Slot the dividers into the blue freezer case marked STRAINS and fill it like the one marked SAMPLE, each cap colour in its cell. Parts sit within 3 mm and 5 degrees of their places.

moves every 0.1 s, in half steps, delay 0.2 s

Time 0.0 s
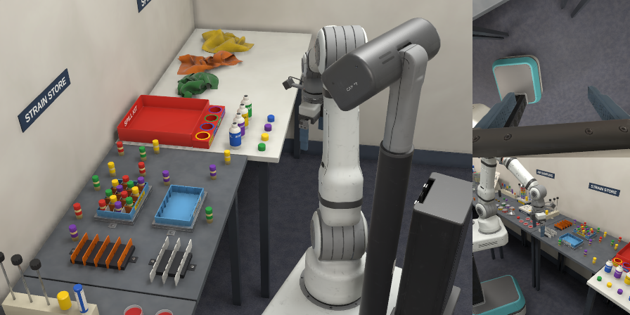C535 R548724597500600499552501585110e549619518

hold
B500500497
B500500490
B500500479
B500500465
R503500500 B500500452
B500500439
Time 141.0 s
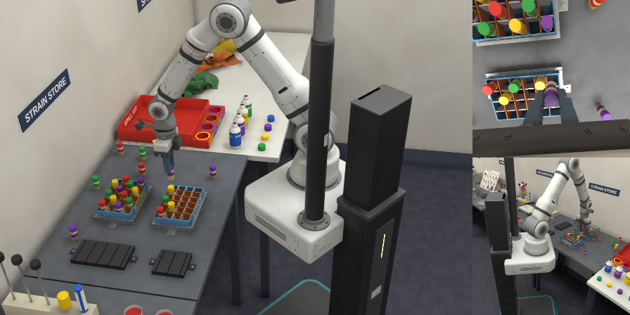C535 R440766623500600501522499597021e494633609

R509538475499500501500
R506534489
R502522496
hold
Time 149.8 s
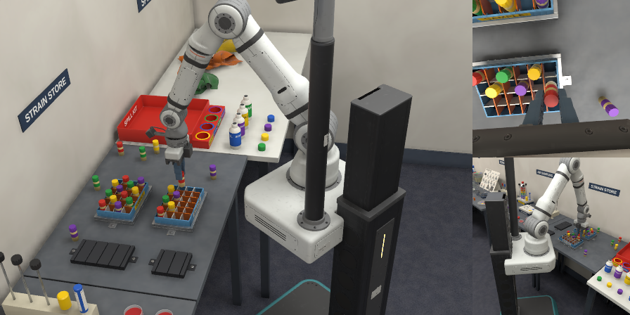C535 R447773624500600500523500597021e492635612

R499512499499500501500
R499520499
R500526500
R500528500
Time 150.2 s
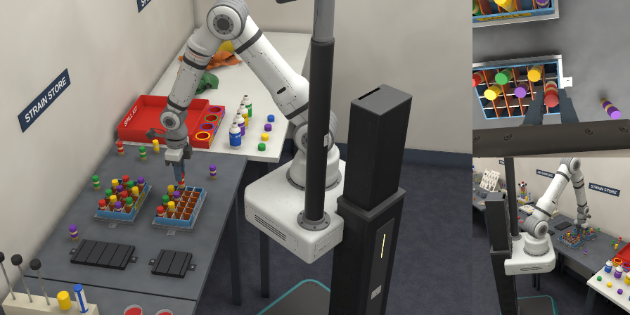C535 R447775624500600500523500597021e491636612

R500528500
R500526500
R500520500
R500514500
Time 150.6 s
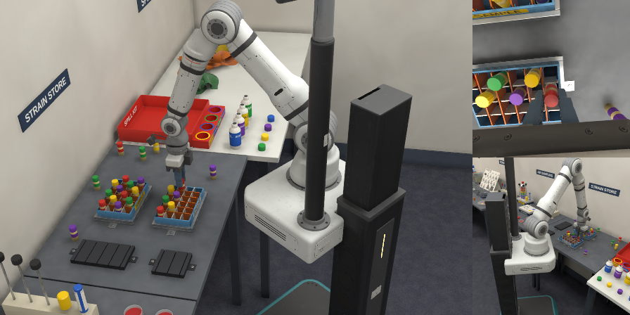C535 R446781624500600500523500597021e487639613

R500508500
hold
hold
R500500500
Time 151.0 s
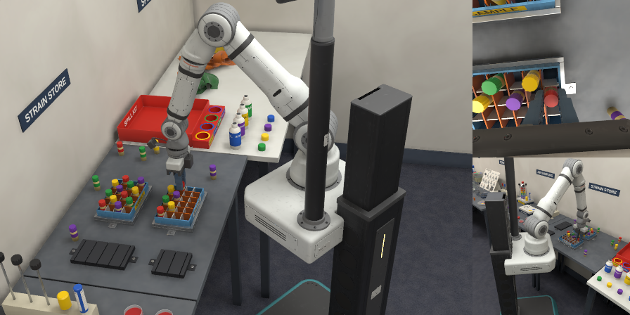C535 R446783624500600500523500597021e485641614

hold
hold
hold
R500500500500500500516
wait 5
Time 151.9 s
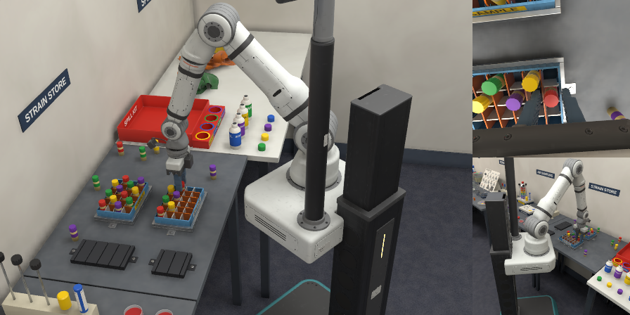C535 R446783624500600500523500597036e485641614

R500496500
R500488500
R503476500
R503462500
R504458504
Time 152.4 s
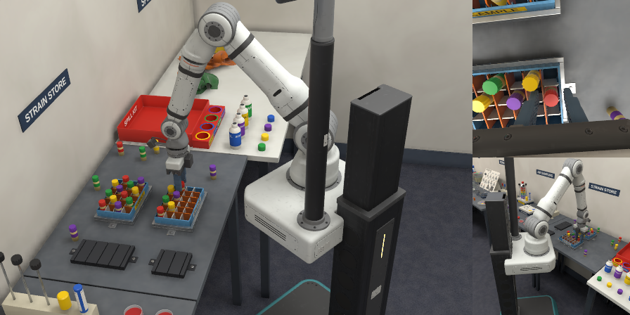C535 R446782624500600500523500597037e485641614

R514470515
R529486531
R545496548
R559498563
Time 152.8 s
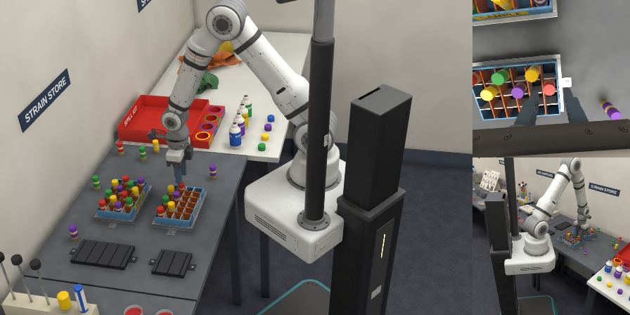C535 R448775625499600500523500597037e491636613

R571500576501498499500
R574504579
R565516570
R552522556
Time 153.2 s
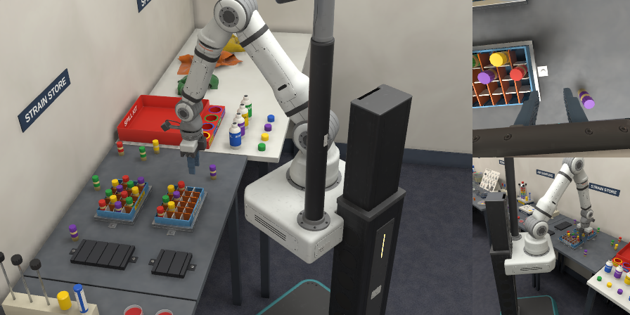C535 R459775638500600500523500597037e497633621

R534524537
R519516520
R508508509
hold
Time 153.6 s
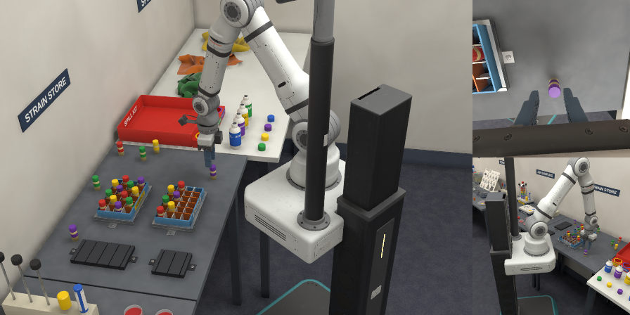C535 R470778649500600500522500597037e500635630

hold
hold
R499506499
R499512496500502500500
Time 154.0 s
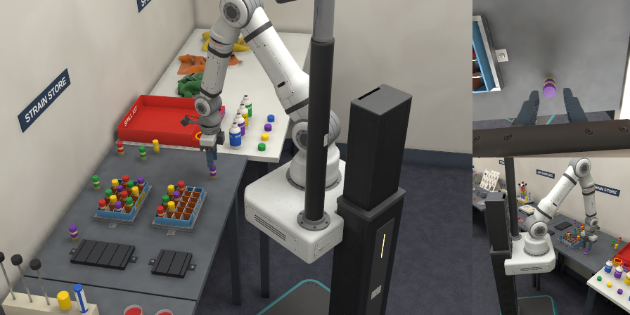C535 R471780651500600500522500597037e500635631

R499522496
R499528496
R499526499
R500516500
